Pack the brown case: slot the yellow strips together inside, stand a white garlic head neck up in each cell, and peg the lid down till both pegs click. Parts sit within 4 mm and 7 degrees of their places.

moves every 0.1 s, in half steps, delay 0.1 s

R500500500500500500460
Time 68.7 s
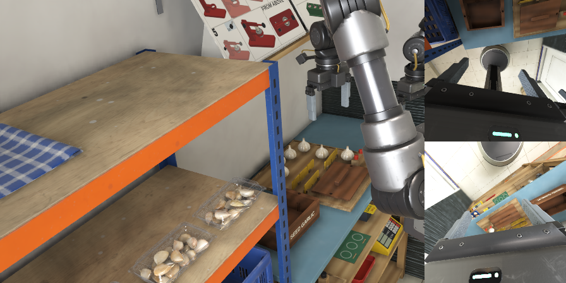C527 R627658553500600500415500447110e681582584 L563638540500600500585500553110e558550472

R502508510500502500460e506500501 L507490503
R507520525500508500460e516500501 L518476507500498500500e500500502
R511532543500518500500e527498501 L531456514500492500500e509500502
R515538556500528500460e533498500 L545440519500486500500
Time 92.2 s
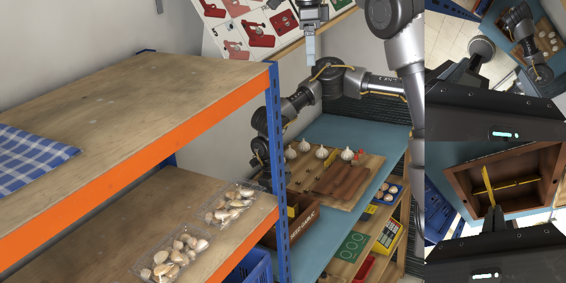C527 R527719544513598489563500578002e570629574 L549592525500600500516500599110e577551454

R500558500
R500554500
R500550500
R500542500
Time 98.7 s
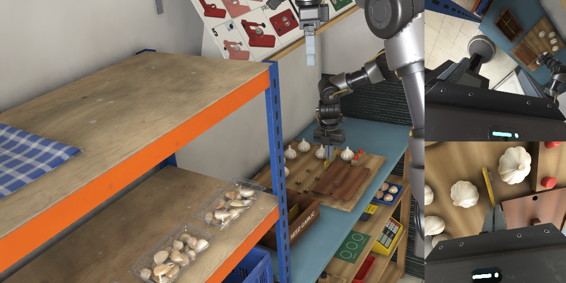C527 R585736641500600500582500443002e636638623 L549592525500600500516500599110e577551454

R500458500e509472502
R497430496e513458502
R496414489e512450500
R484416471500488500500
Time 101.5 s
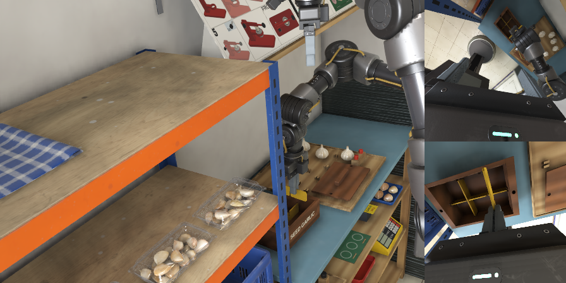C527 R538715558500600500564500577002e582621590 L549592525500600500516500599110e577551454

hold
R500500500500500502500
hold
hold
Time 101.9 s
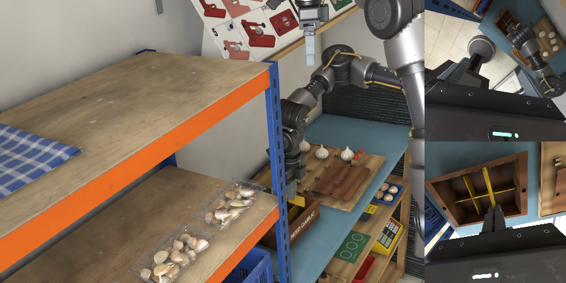C527 R537717556500600500564501577002e582622590 L549593526500600500516500599110e577551454

hold
R500520500
R500540502
R502558502502500498500
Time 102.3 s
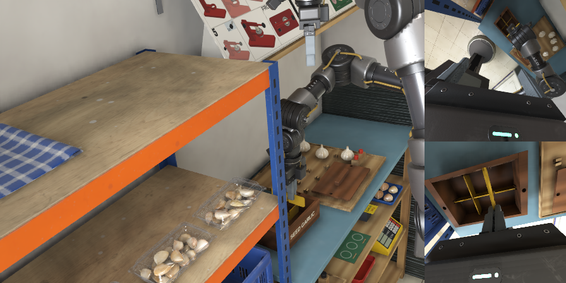C527 R537719556500600500564500577002e581625590 L549592525500600500516500599110e577551454

R500556500
R500554498
R500548498
R500544500
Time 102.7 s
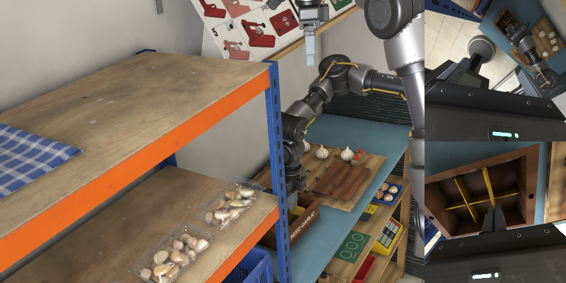C527 R537730556501600500564499577002e579632588 L549592525500600500516500599110e577551454

R500538500
R500524502
hold
hold
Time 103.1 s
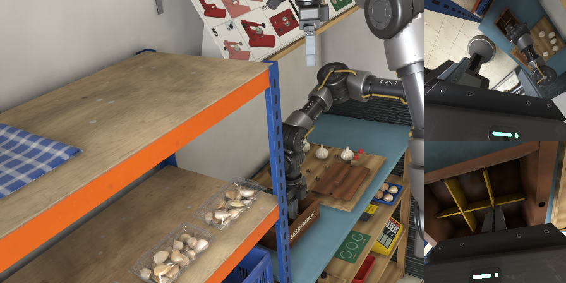C527 R537736557500600500564500577002e579636588 L549592526500600500516500599110e577551454

hold
R500500500
R500500500500500500516
hold
hold
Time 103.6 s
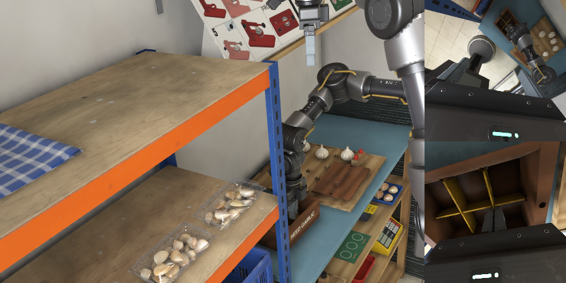C527 R537736557500600500563500577017e579636588 L549592525500600500516500599110e577551454

hold
R500496500
R500478500
R500454500e505462505
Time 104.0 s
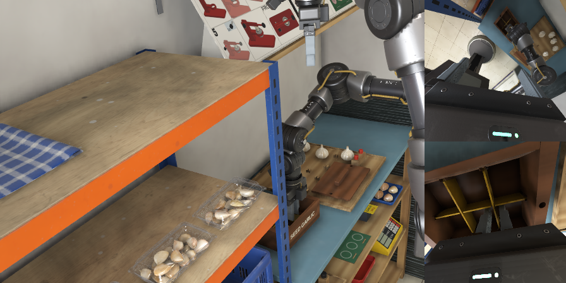C527 R537734557500600500563500577018e579635588 L549593526500600500516500599110e577551454

R501430504e509442506
R501420514
R501428543500500502500
R499442574503498504500
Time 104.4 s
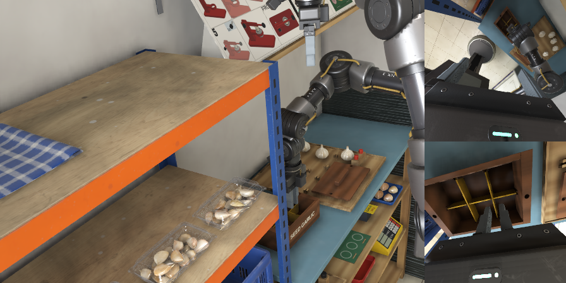C527 R537720562499600501563500577018e582624591 L549592525500600500516500599110e577551454

R501466604505498505500
R501484616506498507506
R500494622506498507500
R500498622506496507500
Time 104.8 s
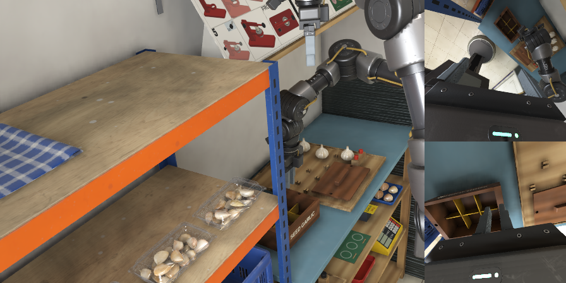C527 R537716581495600504562500578024e591621599 L549593526500600500516500599110e577551454

R500498620506496507500
R502500622506498507500e539498531
R500500622508498509500
R500502622508498509500
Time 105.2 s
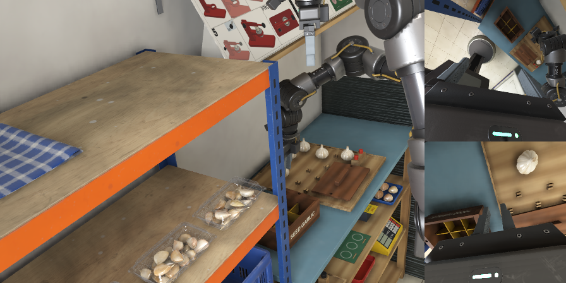C527 R537716607490599508560500580024e599621605 L549592525500600500516500599110e577551454

R500506620506498507500
R501508614506498507500
R501516587e511532512
R499520557
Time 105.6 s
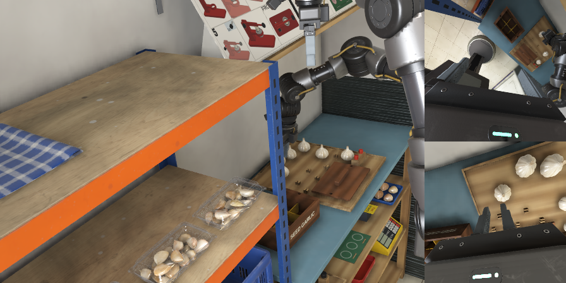C527 R537718626486599510560500580024e602625609 L549592526500600500516500599110e577551454

R499518527
hold
R500500500
hold
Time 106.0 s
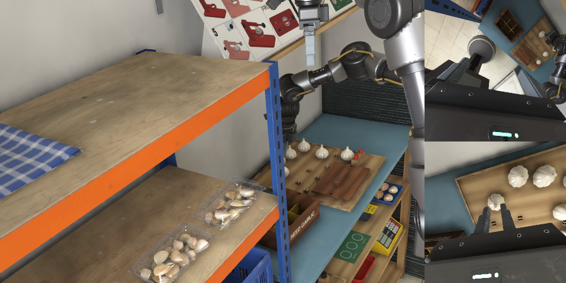C527 R537720629486599510559500580024e602628609 L549592525500600500516500599110e577551454

hold
R500522500
R500542500
R500550498
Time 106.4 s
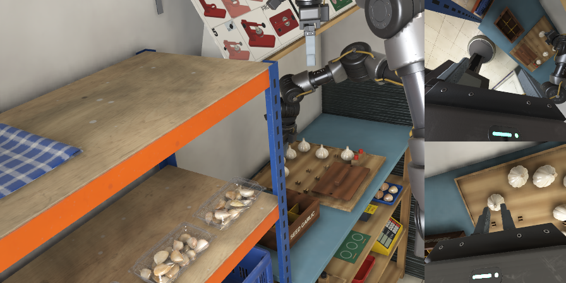C527 R537725630486599510560500580024e601630609 L549592525500600500516500599110e577551454

R498540500
R500524500
hold
R500500498
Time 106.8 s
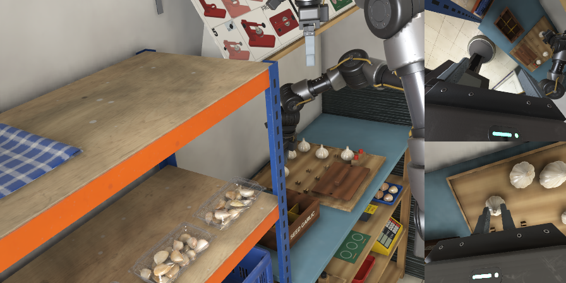C527 R537729630486599510560500580024e601634608 L549592526500600500516500599110e577551454

R500500498500500500476
hold
hold
hold
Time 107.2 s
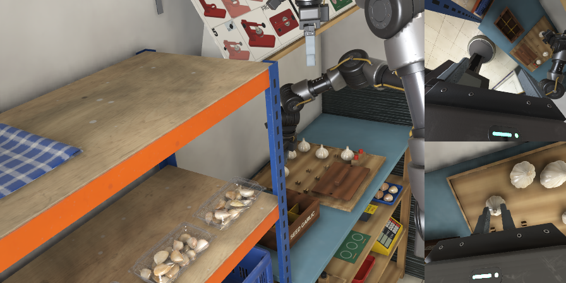C527 R537729630486599510560500580010e600634608 L549592526500600500516500599110e577551454

hold
hold
R500494500
R500478500
R500454498
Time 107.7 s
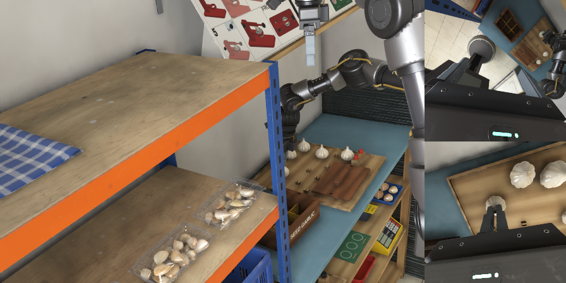C527 R537728630486599510560500580007e601633608 L549593526500600500516500599110e577551454

R499426494
R497408486
R490412459
R479432427
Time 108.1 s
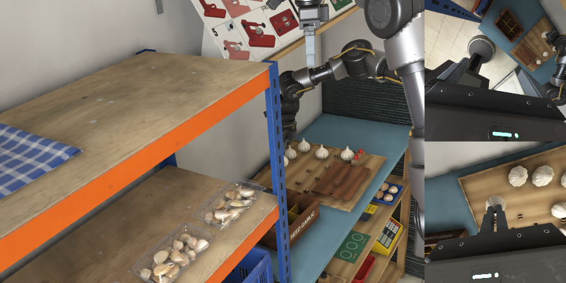C527 R536713627486598510560500580007e603623609 L549592526500600500516500599110e577551454

R469458400
R464478385
R463492379e458486466
R465498379e453490461
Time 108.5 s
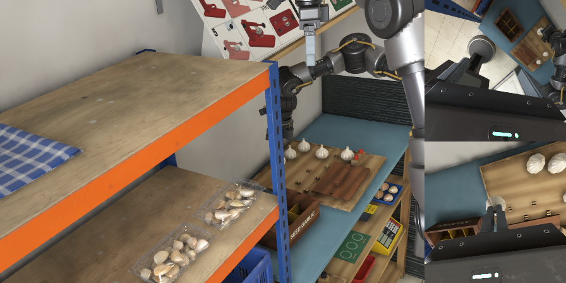C527 R530707606486598511560500580007e597619604 L549593525500600500516500599110e577551454

R465500377e448490453
R465500379e445498450
R465500377
R465500379
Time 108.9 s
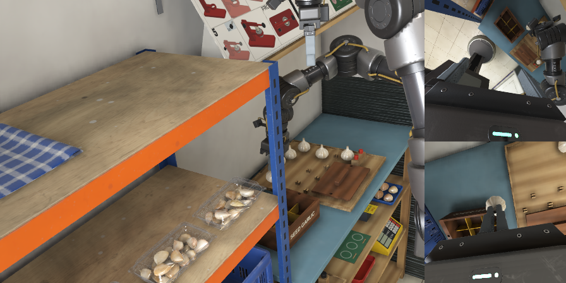C527 R523707583486598511560500580007e586618594 L549592525500600500516500599110e577551454

R465500379
R463500379
R465502380
R467506386
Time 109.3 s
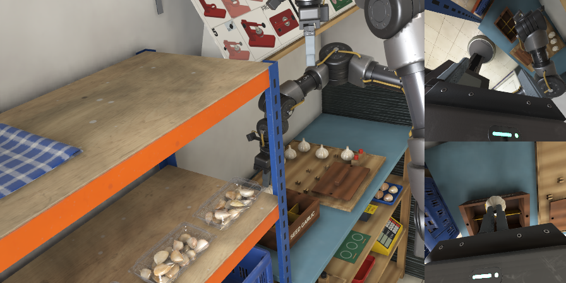C527 R516707559486599510560500580007e575619580 L549592526500600500516500599110e577551454

R475514409
R481520438
R492516471
hold
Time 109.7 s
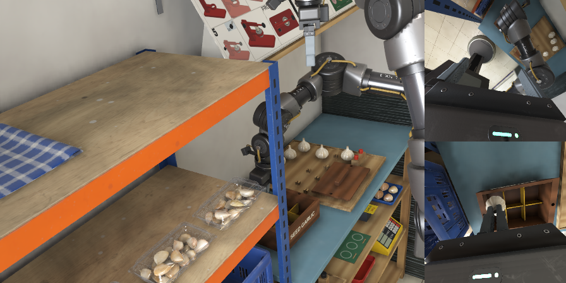C527 R512711546487599511560500580007e569622570 L549592525500600500516500599110e577551454

hold
R500498502
hold
R498508498
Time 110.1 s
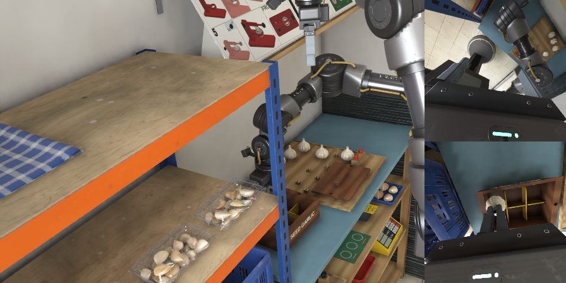C527 R512711546486599510560500580007e569622571 L549592526500600500516500599110e577551454

R498524500
R500544500e495522497
R500560502
R500568500500498502500
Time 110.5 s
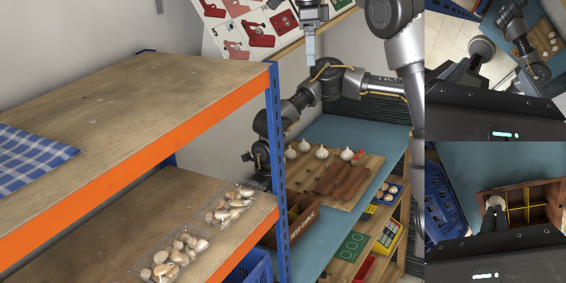C527 R512718546487599510560500580007e568626570 L549592525500600500516500599110e577551454

R500564498
R500548500
R500534498
R502520500
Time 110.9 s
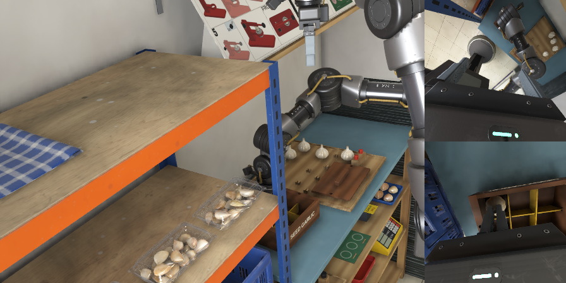C527 R512729546486598511559500581007e567634569 L549592525500600500516500599110e577551454

hold
hold
hold
R500500500500500500517
hold
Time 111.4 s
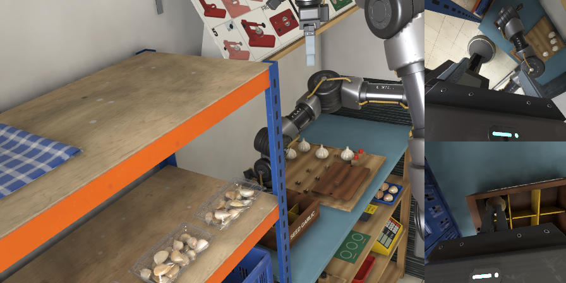C527 R512729546486598511559500581007e567634569 L549592525500600500516500599110e577551454

hold
hold
R500496500
R500478500
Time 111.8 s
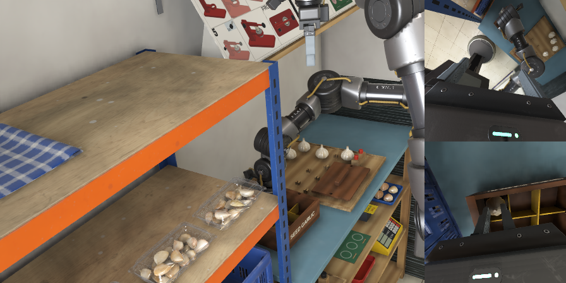C527 R512729546486598511559500581024e567634569 L549592525500600500516500599110e577551454

R501456504
R507440525500502500500
R513440554502504502500
R520456588503506504500
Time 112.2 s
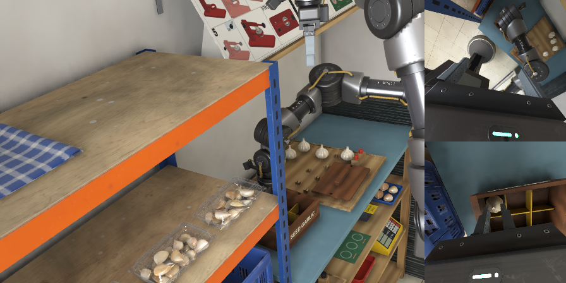C527 R514718552485598512560500580024e570628574 L549592525500600500516500599110e577551454

R524474609503508505500
R527488623506510507500
R529496625506510507500e556488572
R529500625506510507500
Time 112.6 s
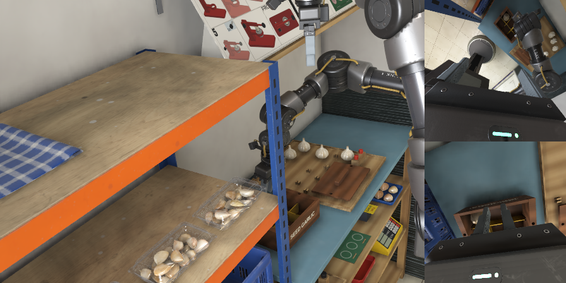C527 R519716576481597516565500576024e580625588 L549593526500600500516500599110e577551454

R527498623506508507500
R529498623507508505500
R527498625507510505500
R529500625506510507500
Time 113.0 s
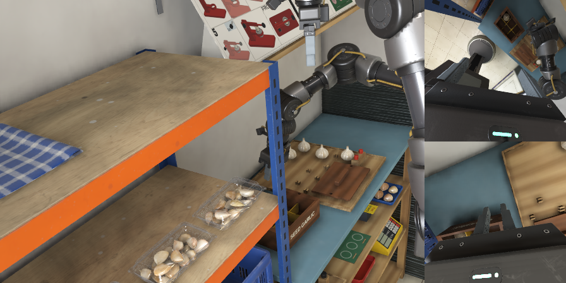C527 R524716600479596521570500572024e591624600 L549592525500600500516500599110e577551454

R527500623506510507500
R529500623507510507500e551504539
R527498623507510507500e545502532
R529498625507510507500e543506530
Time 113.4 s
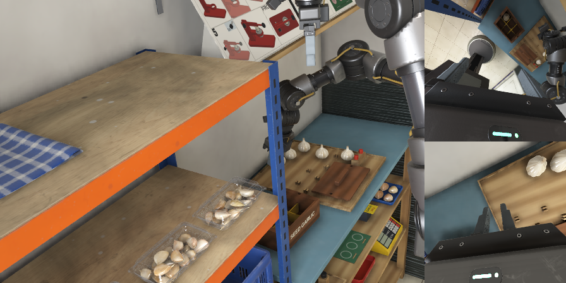C527 R529716620477594525573500568024e601625608 L549592526500600500516500599110e577551454

R529500623507508507500e540508527
R529506621507508505500e535514521
R525510615507508505500e528528519
R521516592e521534514
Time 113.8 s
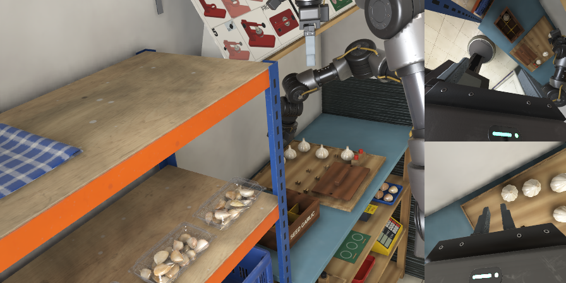C527 R535717644475592531577500564024e607628612 L549592526500600500516500599110e577551454

R514522560
R506516529
hold
R500498500500502502500
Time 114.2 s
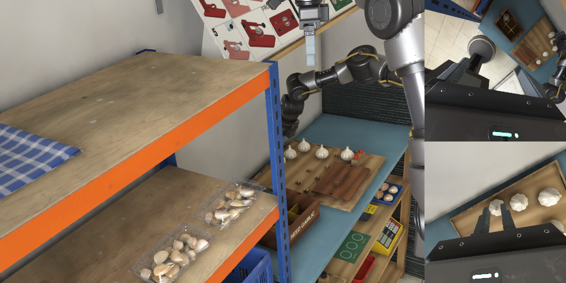C527 R536720652475591531578500563024e608632613 L549592526500600500516500599110e577551454

hold
hold
R500500500
R500512500
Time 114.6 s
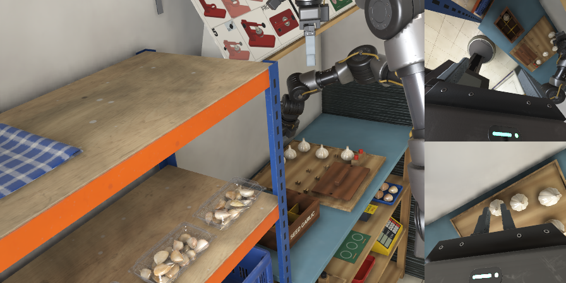C527 R537720652474591532578500562024e609632613 L549592526500600500516500599110e577551454

R500532500
R500546498
R500546498
R498532500
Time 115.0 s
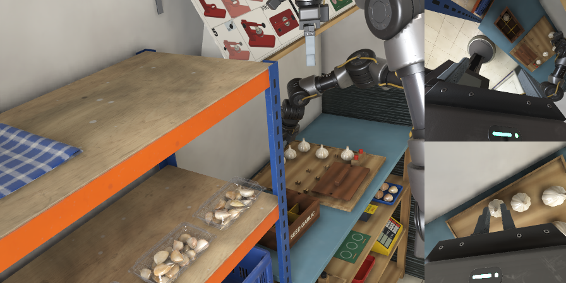C527 R537728652475591532578500562024e607637612 L549592526500600500516500599110e577551454

R500516500
hold
hold
R500500500502500500476
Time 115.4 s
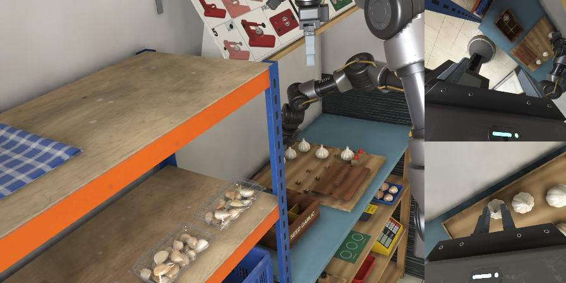C527 R537729652474591532578500562024e607639612 L549592525500600500516500599110e577551454

R500500500
hold
hold
hold
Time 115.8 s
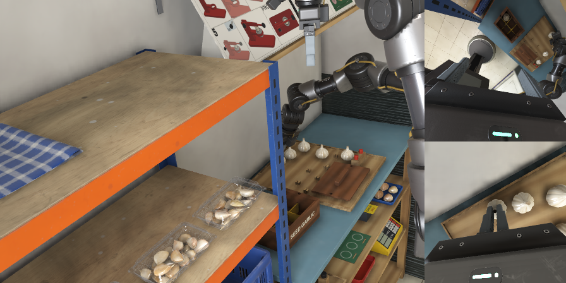C527 R537729652475591532578500562007e607639612 L549592526500600500516500599110e577551454

hold
R500488500
R500470500
R500444498
R499418494
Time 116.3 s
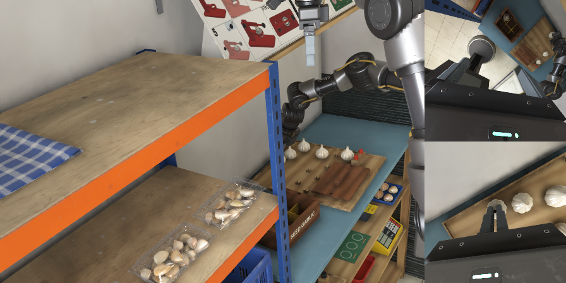C527 R536724652474591532578500562007e608635613 L549593526500600500516500599110e577551454

R497412476498498500500
R496420450
R494444420500494498500
R489464398500492498500
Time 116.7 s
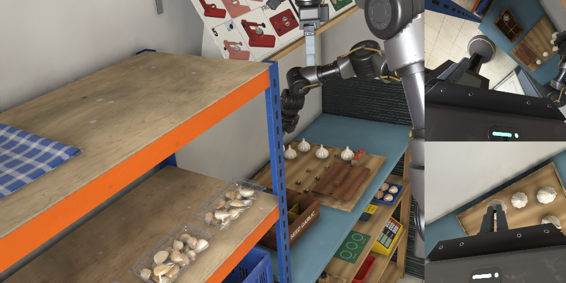C527 R536710646474591532578501563007e611626614 L549592526500600500516500599110e577551454

R487484384500492498500e490472490
R486494380500492500500
R487500376500492500500
R487500378500492500500
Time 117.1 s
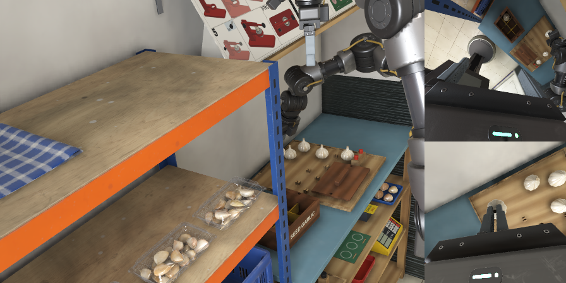C527 R534707624472591531574500567007e608622611 L549592526500600500516500599110e577551454

R487500378500492498500
R488500380500492498500
R487502378498492500500e447490462
R485500378498492500500
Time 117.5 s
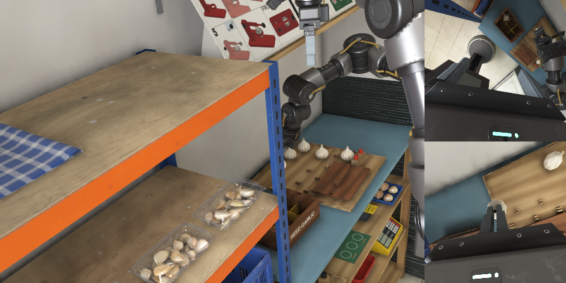C527 R531707601471591529570499571007e599620606 L549592526500600500516500599110e577551454

R488500380500492500500
R488498380500492500500
R488502380500492500500e433482432
R487500378500490498500e433470422
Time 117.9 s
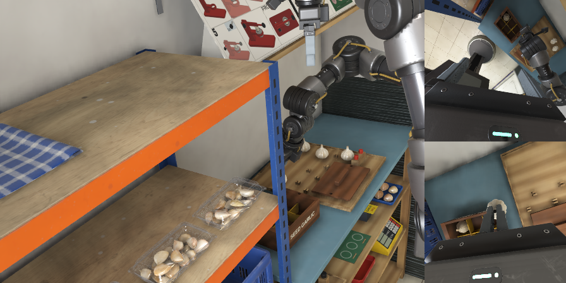C527 R528707575469591527566500575007e587618595 L549592526500600500516500599110e577551454

R488500380500490498500e434476415
R487500378500492500500e441486418
R488502382500492500500e442480406
R489504384500492500500e448478403
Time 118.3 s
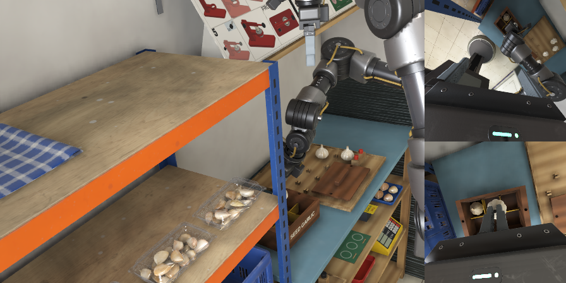C527 R526707555468591526562500578007e575614578 L549592525500600500516500599110e577551454

R490510400e456492415
R493518426e468512441
R496518458498498500500e481514467
R499510484e491510486
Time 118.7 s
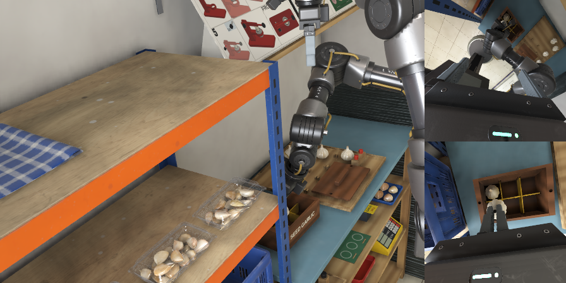C527 R524710537467591525560499580007e568614565 L549592525500600500516500599110e577551454

hold
hold
R500500500500500500500
R500502498
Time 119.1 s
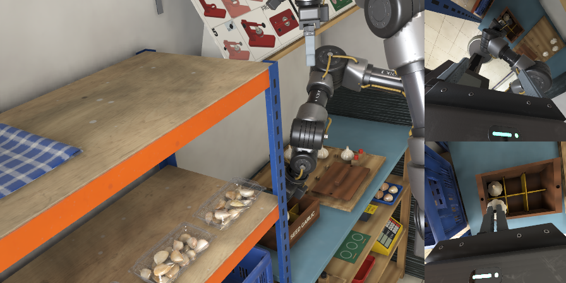C527 R524711536467591524559500581007e568615565 L549593526500600500516500599110e577551454

R498516500
R498532502
R498554502
R500566500
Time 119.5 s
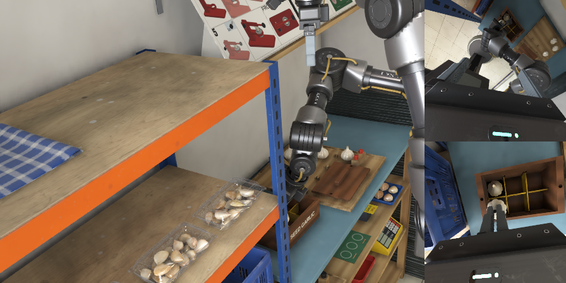C527 R524716536467591524559500581007e567619565 L549592525500600500516500599110e577551454

R500566500
R502554500
R502540500
R502528500
